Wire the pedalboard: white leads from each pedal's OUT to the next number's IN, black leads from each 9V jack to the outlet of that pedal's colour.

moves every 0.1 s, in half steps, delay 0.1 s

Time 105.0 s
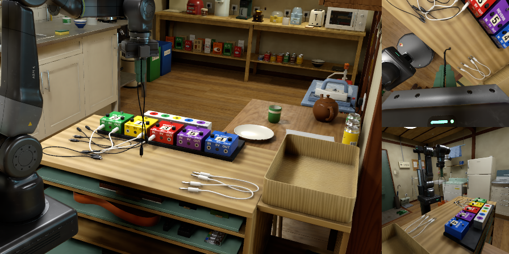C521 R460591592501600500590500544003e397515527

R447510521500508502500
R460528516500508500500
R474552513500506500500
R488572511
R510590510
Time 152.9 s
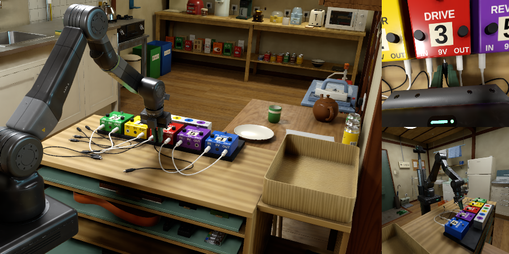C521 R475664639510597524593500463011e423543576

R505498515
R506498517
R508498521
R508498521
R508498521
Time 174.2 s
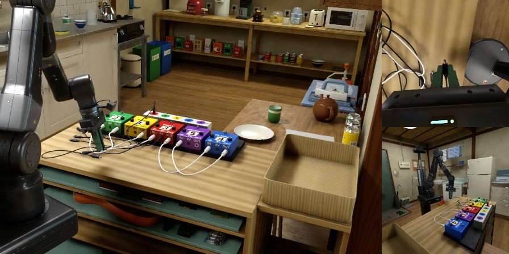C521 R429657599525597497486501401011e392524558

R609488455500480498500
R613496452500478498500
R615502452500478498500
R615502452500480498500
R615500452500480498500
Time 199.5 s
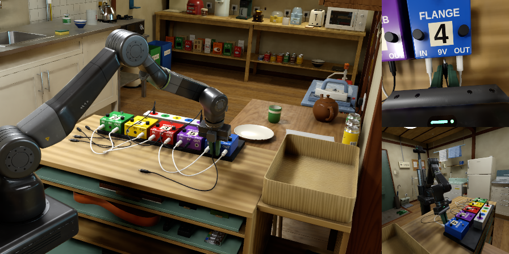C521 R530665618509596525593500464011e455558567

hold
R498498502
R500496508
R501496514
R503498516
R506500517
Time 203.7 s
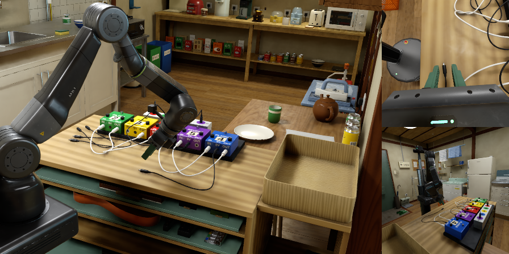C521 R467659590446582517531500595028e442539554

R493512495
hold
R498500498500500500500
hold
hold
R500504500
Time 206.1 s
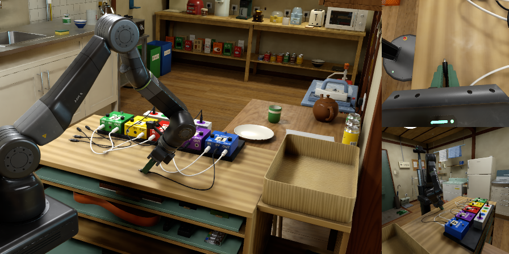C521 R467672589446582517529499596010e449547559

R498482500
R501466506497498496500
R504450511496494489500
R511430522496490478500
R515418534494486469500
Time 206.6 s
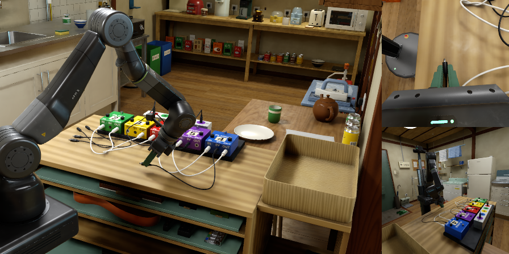C521 R468663590450585514526500597010e444543557

R522412547492482459500
R528414556490478453500
R532426567492478453500
R536446578496478452500
R541468592498478451500
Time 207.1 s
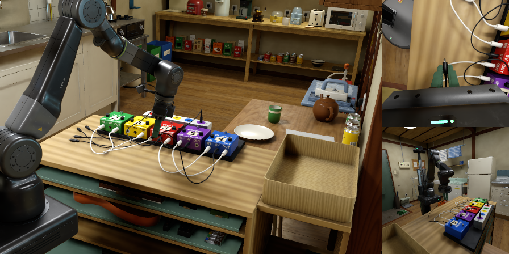C521 R476642605485599501508500600010e425531557

R544484603500478451500
R547496609502480451500
R547498611504480450500
R547498611506478450500
R546496613508478449500
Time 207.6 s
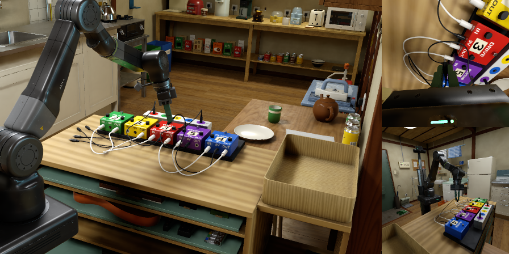C521 R488639634529596503489500599010e419536569

R546494615510478451500
R546494615513478452500
R545500611515478452500
R540506604515478454500
R532518585514480460500
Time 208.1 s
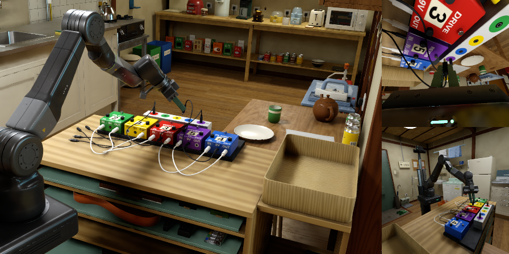C521 R499638664565573521469500595010e419548584

R525532562512484469500
R515540536509490482500
R509540514504494491500
R504530501
R501518496
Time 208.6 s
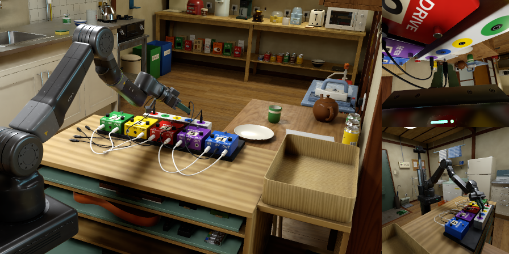C521 R504646677575557533459500591010e425559591

hold
R501502496502500500500
hold
hold
hold
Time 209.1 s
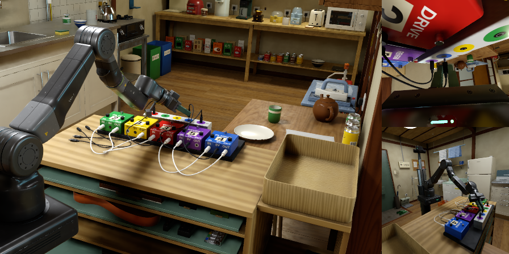C521 R504647677575557534459500591010e426561592

R500502498
R502506498
R502512498
R500516498
R499518496
R499524496
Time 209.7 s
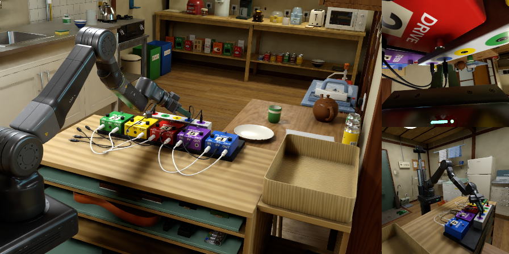C521 R504649677575556534459500591010e427562592

R500526498498500502500
R500526498
R500520498
hold
hold
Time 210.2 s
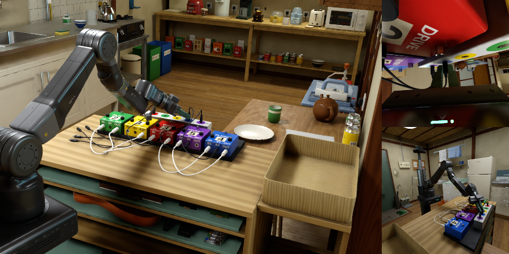C521 R504651677576555534460500591010e427563593

R500508498
R500498498497500505515
R500496498
hold
hold
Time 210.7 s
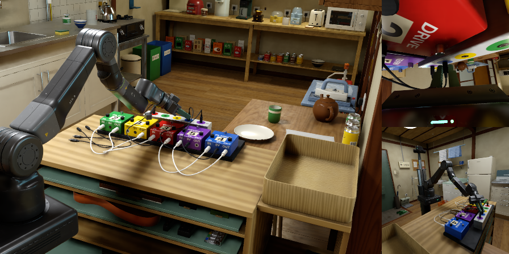C521 R504651677575557533460500591022e427563593

R497496496
R491492494
R482484490
R468472484
R455460479
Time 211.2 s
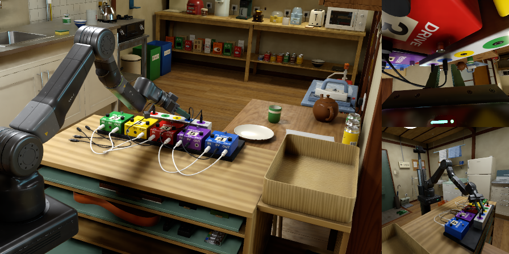C521 R502649676575557533459500591025e426561592

R448446476
R444436475499502504500
R436436474496506511500
R423444475491510518500
R403466473489514527500
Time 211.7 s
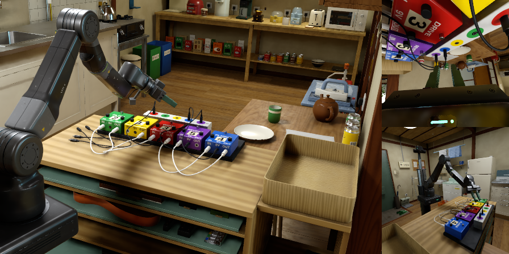C521 R486634669573561530462500592025e415547585

R386486470487516535500
R375498468487516537500
R371504467488518539500
R368506466490518539500
R367506468492518540503
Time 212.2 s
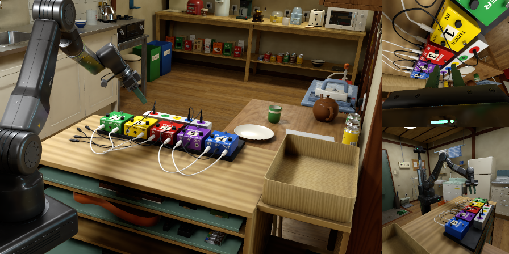C521 R455632661553584514476500597025e399538579

R367504468492518540500
R367504468492518540500
R369506468494518540500
R374512471496518542500
R382528473496518542500
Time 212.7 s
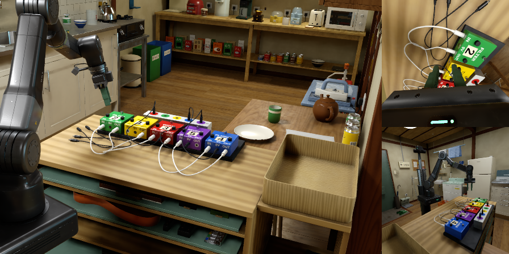C521 R420633653522598502492499600028e389532574

R393550477498518541500
R408576480500520541500
R421590486502518540500
R436592489503516536500
R451582490502512528500
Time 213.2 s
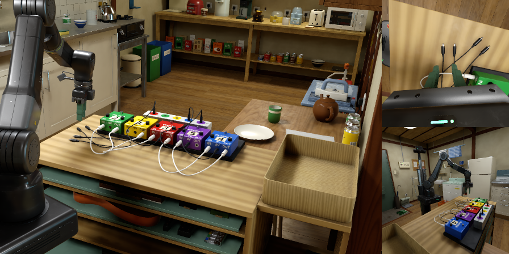C521 R395651648486599501508500600028e386534576

R468560492502508518500
R483534495502506510500
R495514495
R499504496500500502500
hold
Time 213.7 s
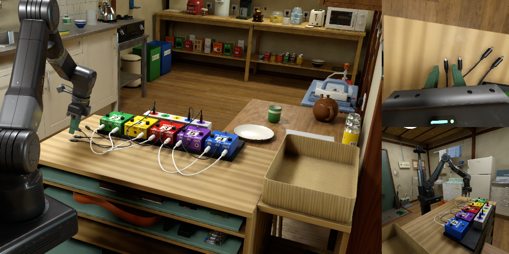C521 R389662647475597504514500599028e387539582

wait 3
R502498498
R504498497
hold
hold
R500498498
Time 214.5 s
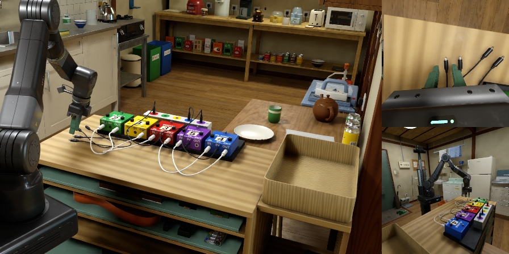C521 R389662647475597503514500599028e388539582

hold
R500502498
R500508498
R500516498
R500526500502502500500
R500532500
R500532498
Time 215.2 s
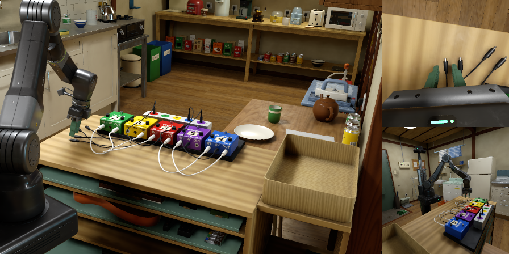C521 R389666648475597504514500599028e387541584

R502526498
R502516498
R502506498
hold
R500500498
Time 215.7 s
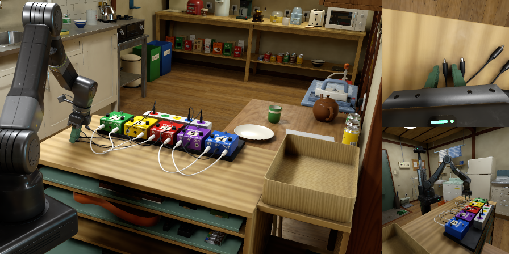C521 R389672648475597504514499599028e388544587

R500498498500502500472
R500498498
hold
hold
hold
hold
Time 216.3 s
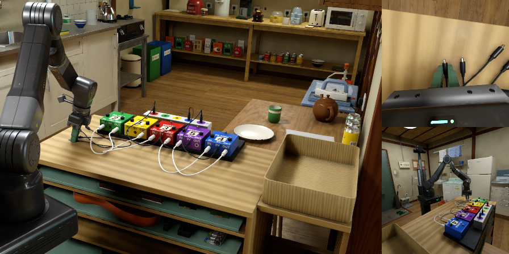C521 R389672648475597504515499599010e387544587

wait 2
R496496489500498500500
R487494476500496500500
R473488459
R462482444
R453474432500504502500
R455466432500512502500
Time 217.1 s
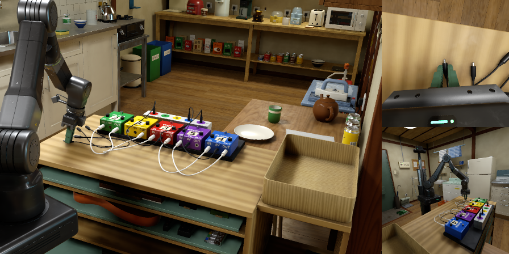C521 R384670640475597504514499599010e385539582

R475460446500528500500
R499456465498542500500
R528454486498556500500
R547454503500566500500
R562458512500572500500
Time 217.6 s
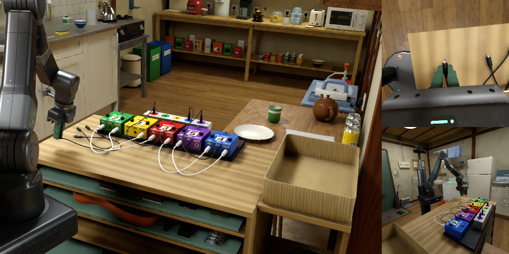C521 R380660629477597511543500590010e382529567

R571464516500572500500
R582476524500572500500
R592488530500572500500
R601496532500574500500
R603498532502574500500
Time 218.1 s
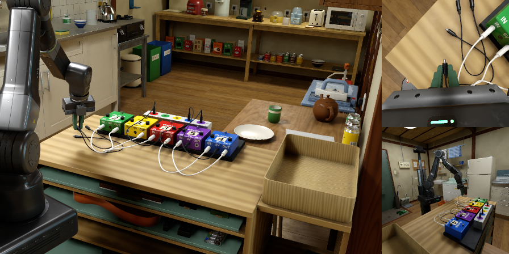C521 R400652635488597523589500545010e388526563

R604500532502572500500
R601500532500570498500
R590508531500562498500
R572516530502550500500
R549530531502534500500
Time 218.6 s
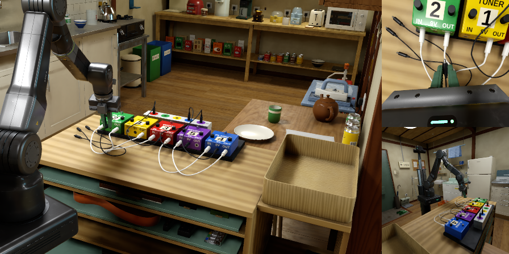C521 R427653644504597525598500482010e397530570

R531538530500520500500
R525538523500510500500
R528530515
R531518504500502500500
R536508495
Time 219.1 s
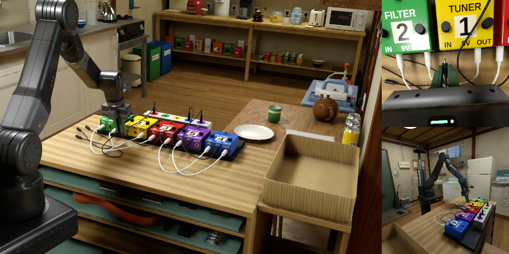C521 R437662651509597524594500465010e402539580

R541502490
R539502490
R529500492
R517498494
R507498496
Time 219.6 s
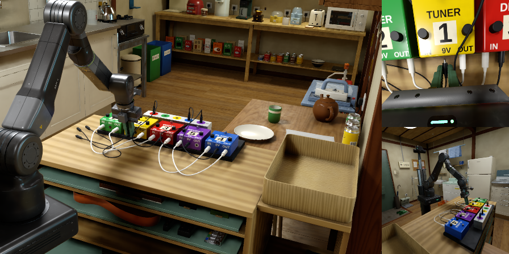C521 R446664650509597524593501464010e407541580

hold
hold
hold
hold
R502498502
R503496505500500498500
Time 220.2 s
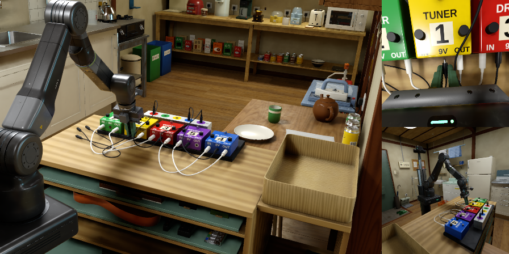C521 R447664650509597524593500464010e408541580

R504498511
R505498515
R508498517
R508498519
R508496519
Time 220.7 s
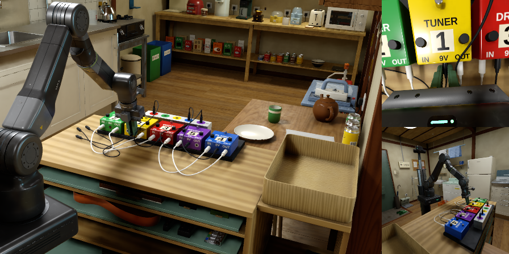C521 R449664653509597523593500464010e408542582

R507496515
R507496515
hold
hold
R503496504
R499498496506500499515
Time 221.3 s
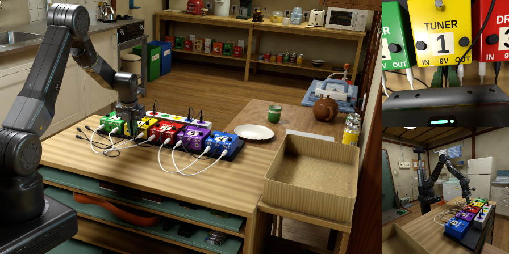C521 R449664653509597521593500464010e409544583

R499498494
hold
hold
R499496496
R497490496
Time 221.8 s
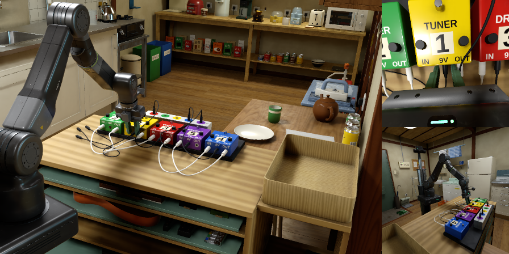C521 R449664653509597524593500464025e408542582

R495480497502498500500
R487462497504488497500
R473448499505476497500
R447442503510460498500
R424448507514446499500
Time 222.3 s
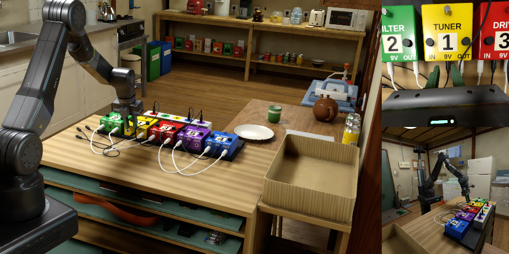C521 R446657653508596527596499472025e406538578

R400466508518438498500
R384482510518432500503
R376494511517430505500
R375500509518430507500
R381514506516430509500
